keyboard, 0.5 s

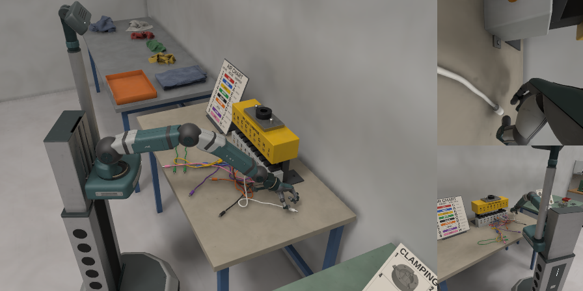R 325 1212 1289, 42 75 -51, 73 6 68, 17, tips 17 25 106, 17 69 107, 7 44 74. Base. Camera 2060, -1 56 83, 100 1 0

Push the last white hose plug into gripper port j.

> a1 f13 s3 l3 x1
